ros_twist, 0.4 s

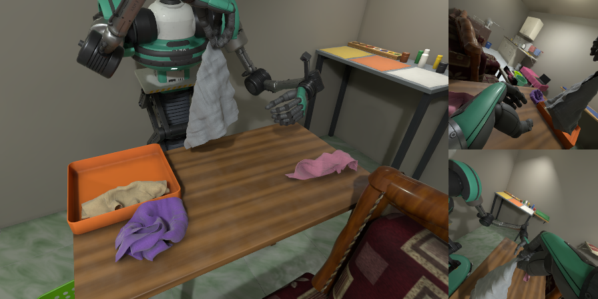R 504 -30 389, -22 18 -96, -8 98 20, 0, tips 13 40 125, 22 51 126, 3 51 126, -12 47 122, -27 49 109. L 532 148 171, -22 -93 -30, -96 26 -8, 34, tips 15 -22 124, 21 -71 125, 4 -71 125, -13 -72 122, -28 -74 109. Base. Camera 1140 -333 541, -73 38 -56, 46 89 1

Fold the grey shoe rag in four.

right_twist: {linear: {x: -0.001, y: 0.001, z: 0.004}, angular: {x: 0.00, y: 0.00, z: 0.02}}
right_gripper: {position: 0.000}
right_thumb: {thumb_x: 0.000, thumb_y: 0.000, thumb_z: 0.000}
right_index: {index_x: 0.000, index_y: 0.000, index_z: 0.000}
right_middle: {middle_x: 0.000, middle_y: 0.000, middle_z: 0.000}
right_ring: {ring_x: 0.000, ring_y: 0.000, ring_z: 0.000}
right_little: {little_x: 0.000, little_y: 0.000, little_z: 0.000}
left_twist: {linear: {x: 0.000, y: -0.006, z: 0.000}, angular: {x: -0.06, y: 0.03, z: -0.04}}
left_gripper: {position: 0.034}
left_thumb: {thumb_x: 0.000, thumb_y: 0.000, thumb_z: 0.000}
left_index: {index_x: 0.000, index_y: 0.000, index_z: 0.000}
left_middle: {middle_x: 0.000, middle_y: 0.000, middle_z: 0.000}
left_ring: {ring_x: 0.000, ring_y: 0.000, ring_z: 0.000}
left_little: {little_x: 0.000, little_y: 0.000, little_z: 0.000}
cmd_vel: {linear: {x: 0.000, y: 0.000}, angular: {z: 0.000}}
